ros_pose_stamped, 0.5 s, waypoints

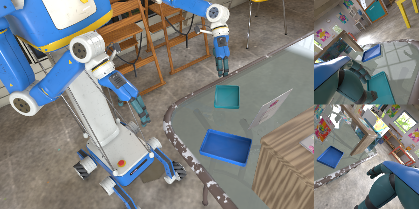R 436 -73 247, 0 0 -100, 100 0 0, 96, tips 15 -12 123, 21 106 124, 4 106 125. L 436 365 114, 7 -9 -99, -76 64 -11, 31, tips 15 -24 125, 21 -69 125, 4 -70 125. Base. Camera 918 -336 782, -58 43 -70, 70 70 -15
right_pose: {position: {x: 0.4360, y: -0.0725, z: 0.2472}, orientation: {x: 0.707, y: 0.707, z: -0.001, w: 0.000}}
right_gripper: {position: 0.0960}
right_thumb: {thumb_x: 0.0150, thumb_y: -0.0120, thumb_z: 0.1231}
right_index: {index_x: 0.0212, index_y: 0.1056, index_z: 0.1243}
right_middle: {middle_x: 0.0040, middle_y: 0.1063, middle_z: 0.1253}
left_pose: {position: {x: 0.4357, y: 0.3650, z: 0.1135}, orientation: {x: -0.423, y: 0.904, z: -0.054, w: 0.011}}
left_gripper: {position: 0.0305}
left_thumb: {thumb_x: 0.0152, thumb_y: -0.0237, thumb_z: 0.1246}
left_index: {index_x: 0.0211, index_y: -0.0688, index_z: 0.1255}
left_middle: {middle_x: 0.0042, middle_y: -0.0697, middle_z: 0.1254}
base: {forward: 0.0000, left: 0.0000, turn_left: 0.000}

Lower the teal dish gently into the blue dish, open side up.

right_pose: {position: {x: 0.4362, y: -0.0729, z: 0.2470}, orientation: {x: 0.707, y: 0.707, z: -0.001, w: 0.000}}
left_pose: {position: {x: 0.4518, y: 0.4057, z: 0.0418}, orientation: {x: -0.282, y: 0.956, z: -0.078, w: 0.019}}
left_gripper: {position: 0.0269}
left_thumb: {thumb_x: 0.0152, thumb_y: -0.0261, thumb_z: 0.1244}
left_index: {index_x: 0.0211, index_y: -0.0671, index_z: 0.1255}
left_middle: {middle_x: 0.0042, middle_y: -0.0676, middle_z: 0.1255}
base: {forward: 0.0000, left: -0.0001, turn_left: 0.000}
